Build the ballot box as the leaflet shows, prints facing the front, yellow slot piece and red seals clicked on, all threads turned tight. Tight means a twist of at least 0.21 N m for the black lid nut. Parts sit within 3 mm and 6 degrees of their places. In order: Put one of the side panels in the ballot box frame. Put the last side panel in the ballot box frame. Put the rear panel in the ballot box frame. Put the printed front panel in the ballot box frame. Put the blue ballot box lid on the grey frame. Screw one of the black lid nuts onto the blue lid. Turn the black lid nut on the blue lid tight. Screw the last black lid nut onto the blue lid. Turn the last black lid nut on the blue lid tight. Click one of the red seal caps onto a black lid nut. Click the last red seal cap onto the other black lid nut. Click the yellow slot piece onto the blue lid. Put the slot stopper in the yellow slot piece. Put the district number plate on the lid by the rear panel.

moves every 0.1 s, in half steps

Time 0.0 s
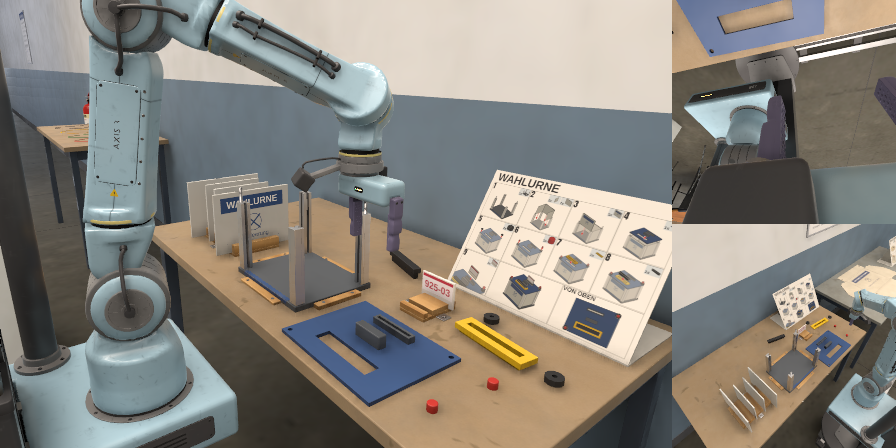C517 R510562430500600500561500421072e433483424

hold
R500496500
R500486500e500486500
R500472500e500470500
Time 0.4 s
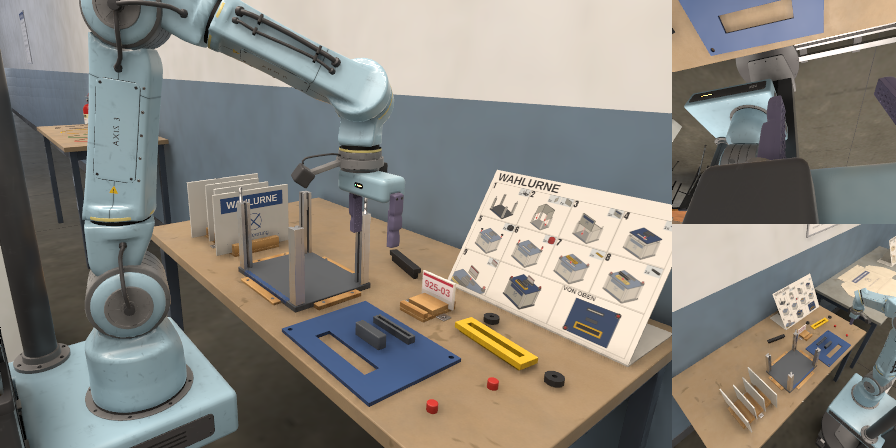C517 R510559430500600500561500421072e433482424

R500462500e500460500
R500452500e498458500
R500448500e496458499
R500454500e498460500
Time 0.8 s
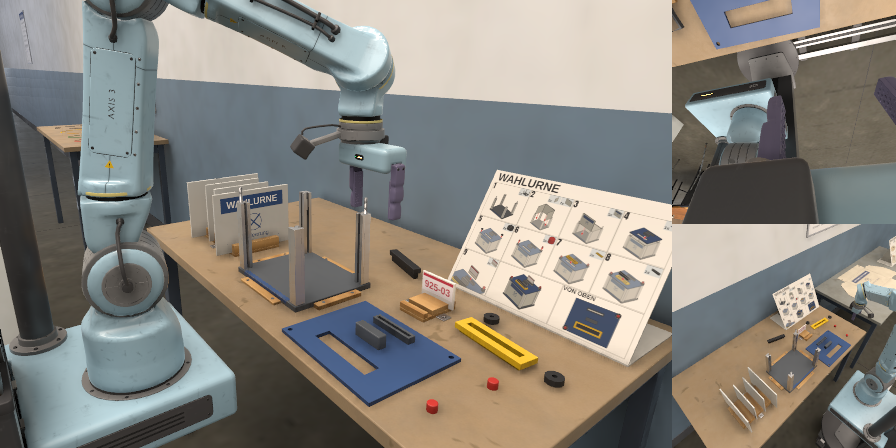C517 R510550430500600500561500421072e432473424

R500460500e500460500
R500462500e502460500
R500462500e500460500
R500462500e500460500
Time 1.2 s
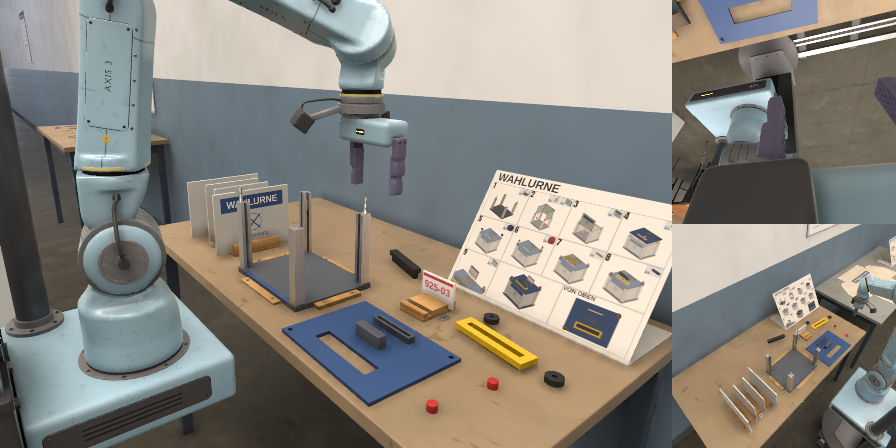C517 R510540430500600500561500421072e432464424

R500460500e500460500
R500458500e500460500
R500462500e500460500
R500462500e500460500
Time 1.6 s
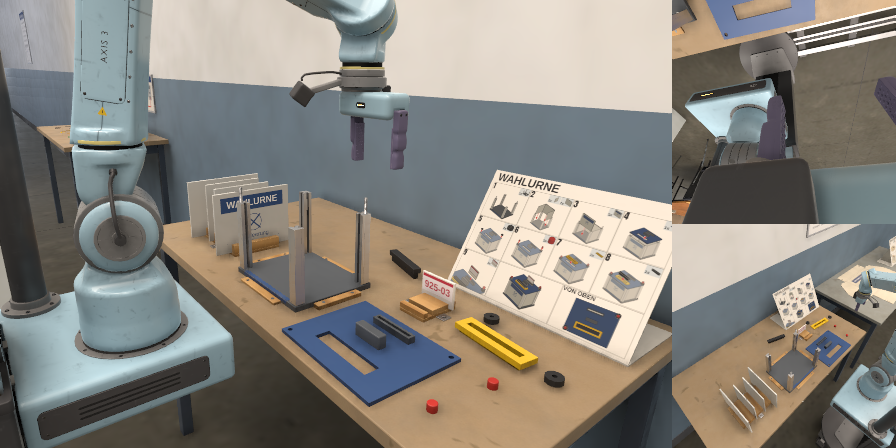C517 R510531430500600500561500421072e432455424

R500464500e502460500
R500474500e504462501
R500488500e504478501
hold
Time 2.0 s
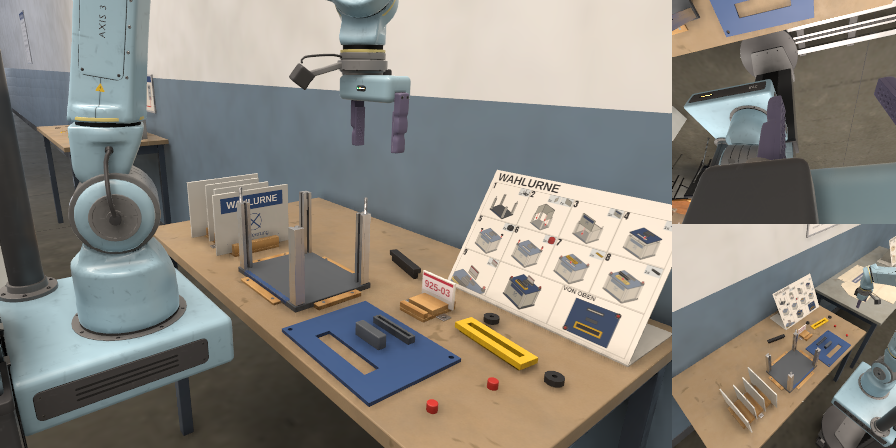C517 R510527430500600500561501421072e433448424

R500500500
hold
hold
R492502513
R483508532500500500460
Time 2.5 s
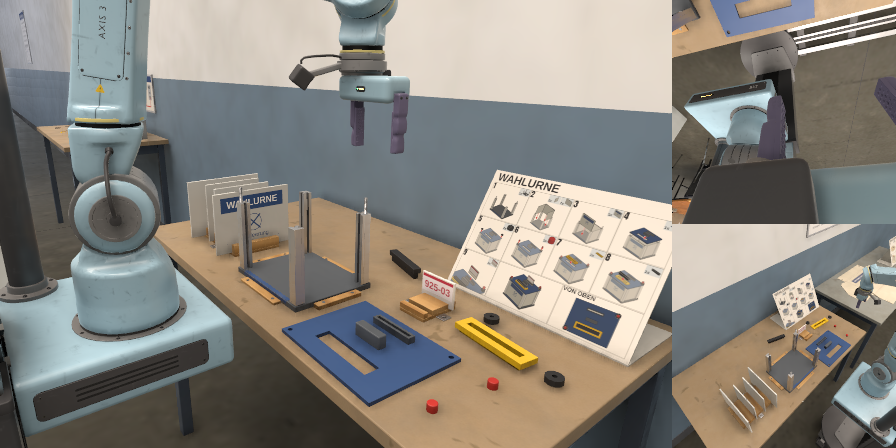C517 R509527431500600500561501421072e432448424

R471516556500500500460
R459522577500500500460
R452524587500500500465
R449524589
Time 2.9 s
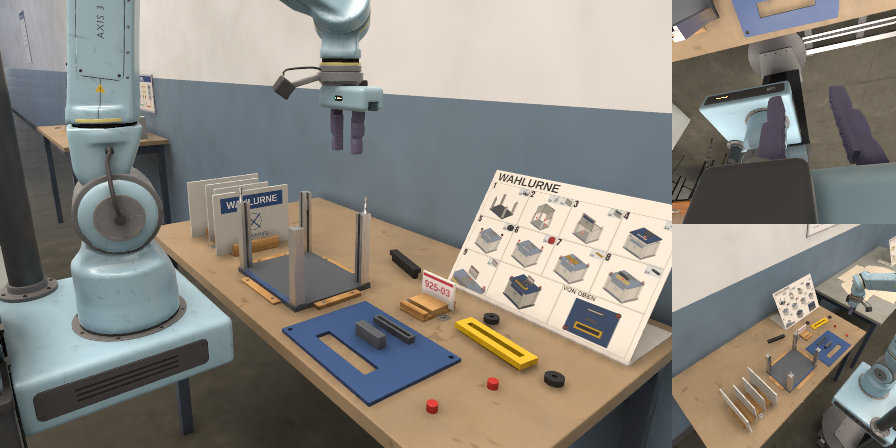C517 R501531447500600500561500421029e429448425

R451524589
R451526589
R451526591
R451526589
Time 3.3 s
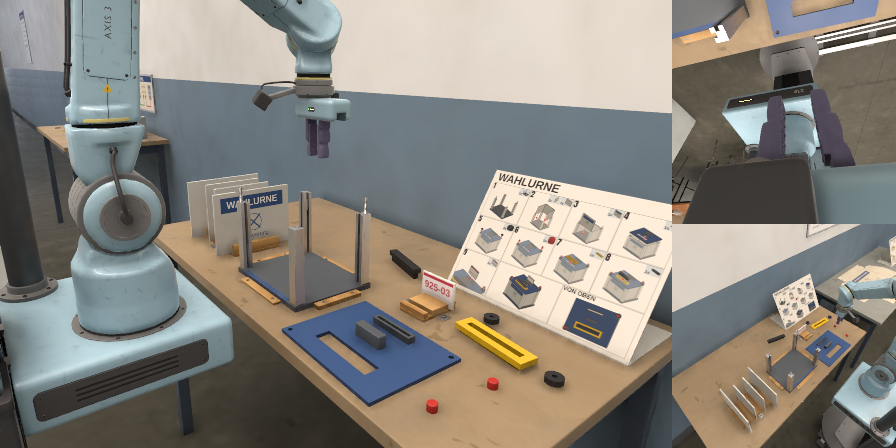C517 R489537466500600500561500421022e428448427

R451526591
R451524589
R451524589
R451526591
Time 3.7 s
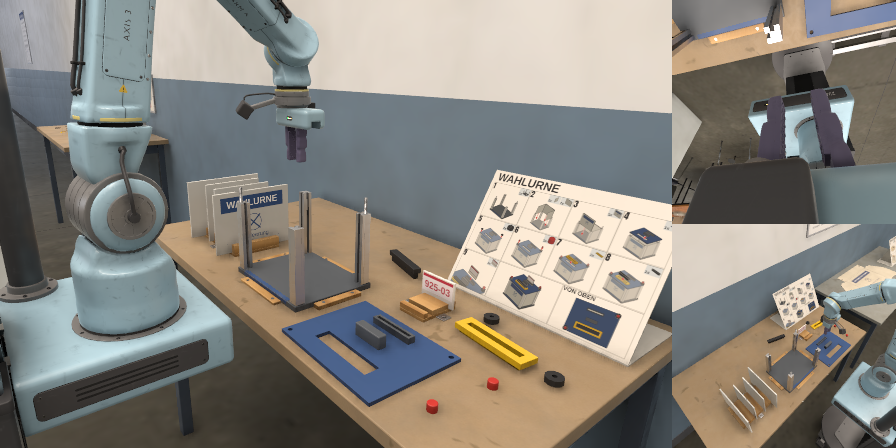C517 R478543486500600500561500421022e432449434

R451526591
R451526589
R451524589
R451524589
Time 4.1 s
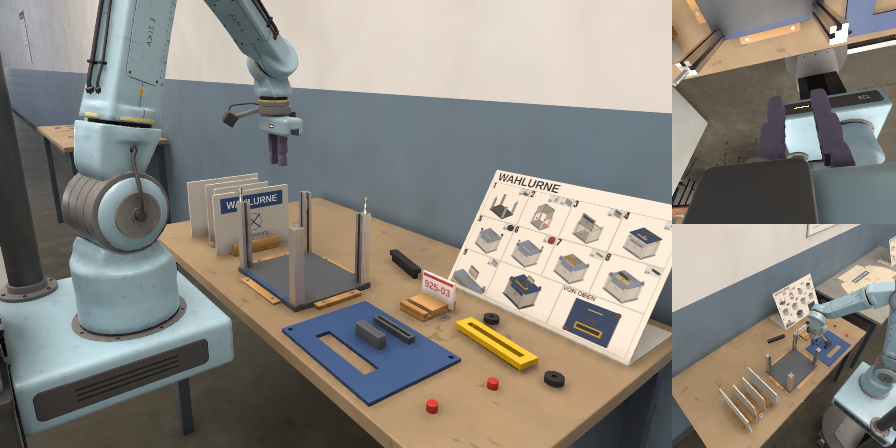C517 R467548506500600500561500421022e437451446

R451526589
R451526589
R451526589e498526573
R449526591e494530574
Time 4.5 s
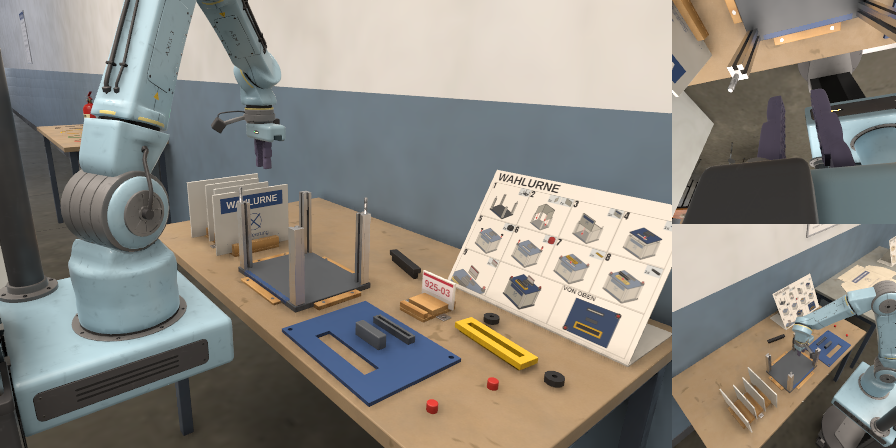C517 R456554526499600500561500421022e438457461

R449526591
R453526590
R451526591
R451526589
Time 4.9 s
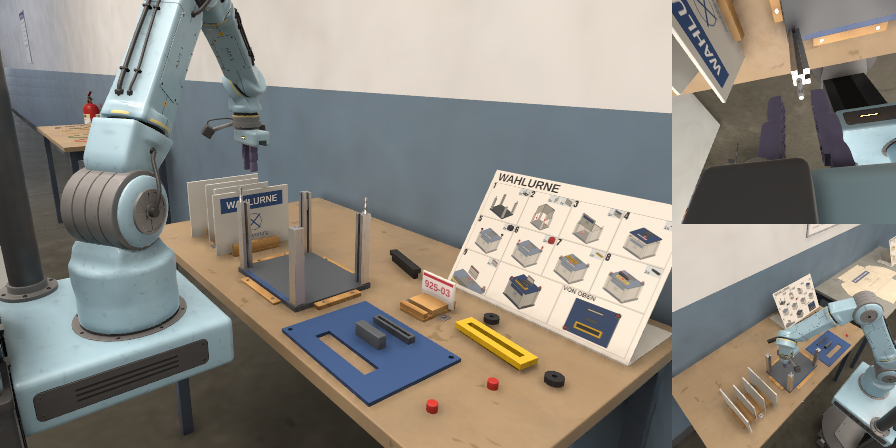C517 R444560546499600499561500421022e437465477

R451526589
R451526591502500498500
R449526591
R451524589
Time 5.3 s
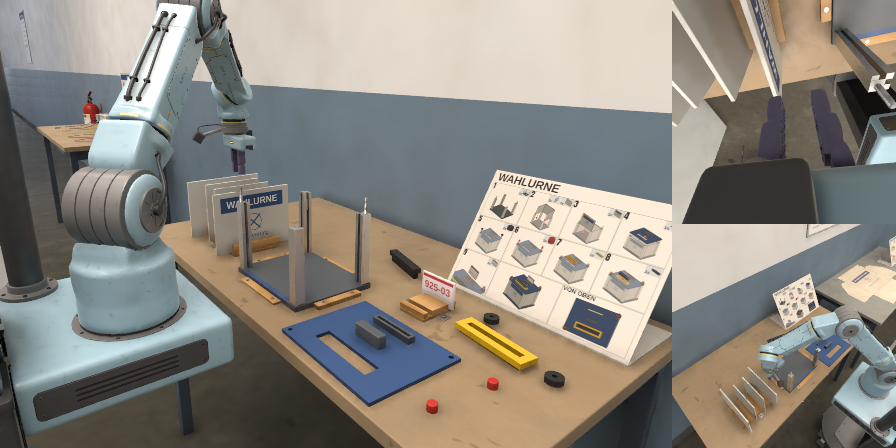C517 R433566566500600500561500421022e432477493

R451526589
R451526589
R451526589
R454524584
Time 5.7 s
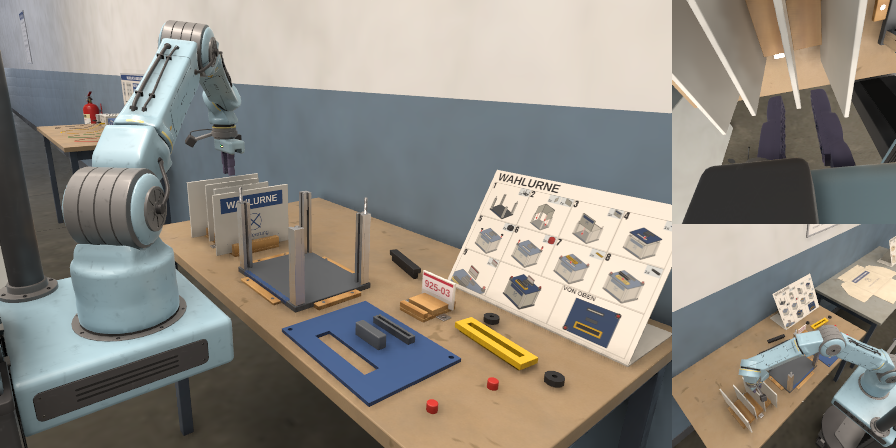C517 R422571585500600500561500421022e426494508

R466518563
R480512539
R491504517
hold
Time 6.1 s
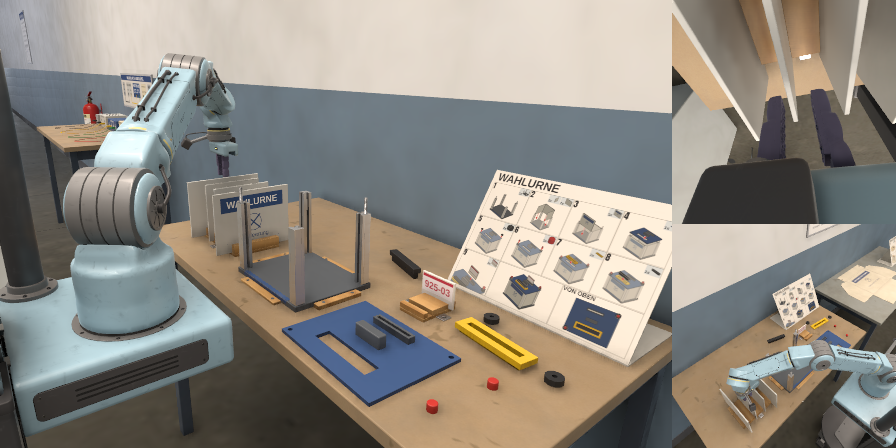C517 R416574595500600500561500421022e422507515

hold
hold
R498514500
R496526499
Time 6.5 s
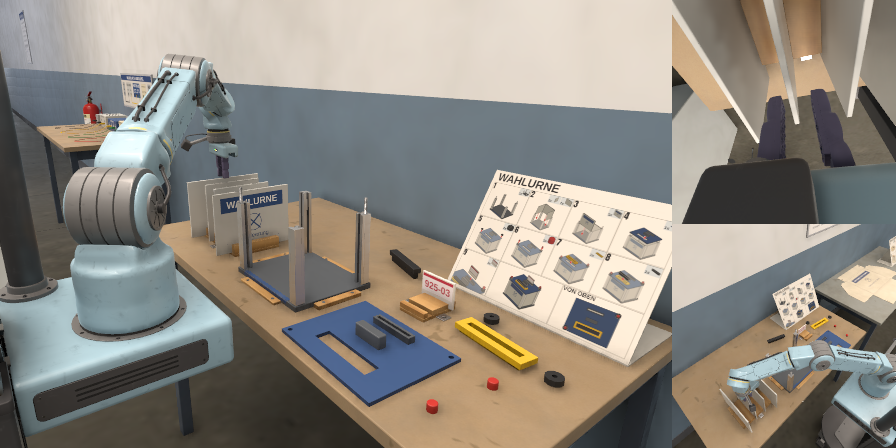C517 R416575595500600500561501421022e422507515

R494536497498502502500
R497538495
R501534496
R502526498
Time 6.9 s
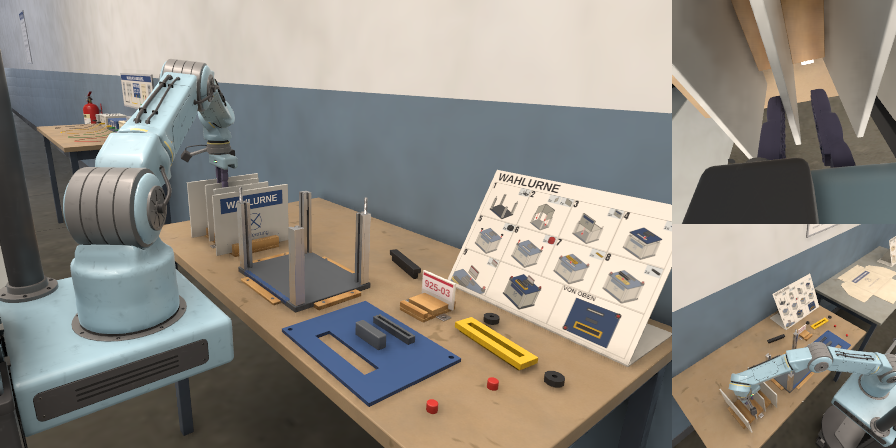C517 R416584594499600499560500420022e422509516

R500514500
R500504500
hold
R500500500500500500478
hold
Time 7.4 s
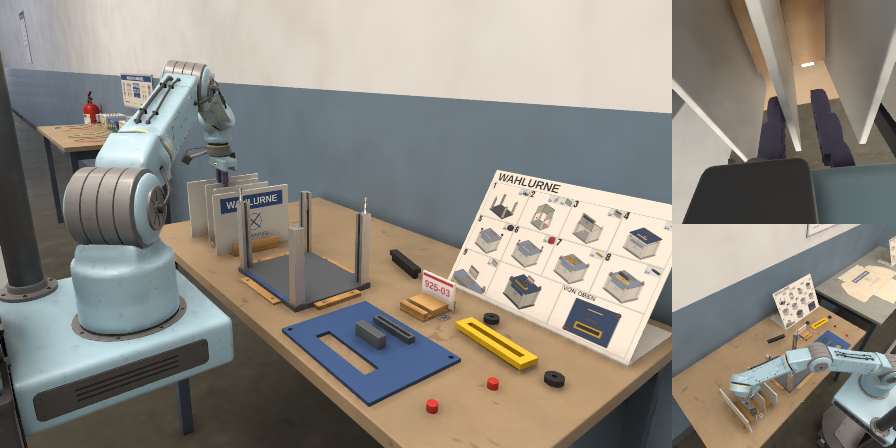C517 R416585594499600499560500420020e422510516

hold
hold
hold
hold
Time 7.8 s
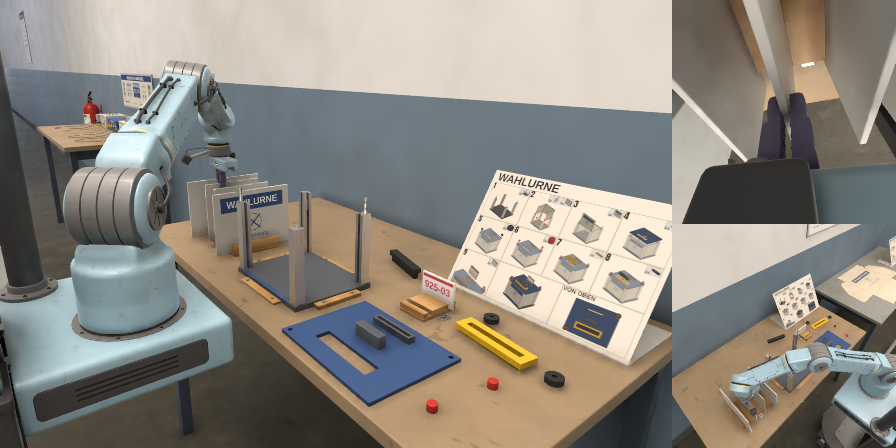C517 R415585594499600499560500420005e422510516

hold
hold
R500484500
R500466500
R498446498
